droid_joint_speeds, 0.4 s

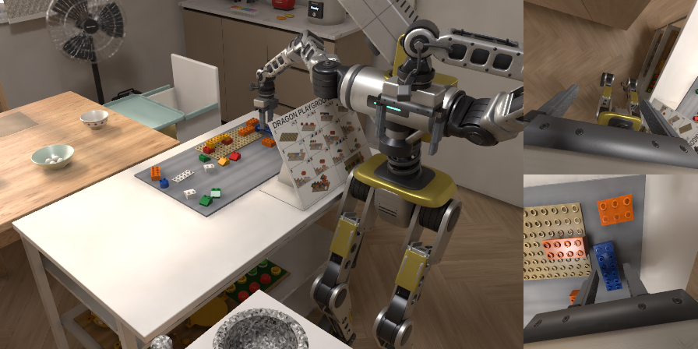R joints 83 135 -140 54 -46 52 -16, -199 -674 47, 0 0 -100, -99 -14 0, 44. L joints 144 42 -103 112 135 -98 69, 309 146 446, 0 0 -100, 0 -100 0, 110. Torso joints 410. Base. Camera 1193 533 924, -64 -57 -52, -66 75 -1

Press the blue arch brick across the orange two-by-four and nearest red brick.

[0.19, -0.04, -0.13, -0.13, -0.03, -0.02, -0.03, 0.60, 0.00, 0.00, 0.00, 0.00, 0.00, 0.00, 0.00, 0.00, 0.000, 0.000, 0.000, 0.000]
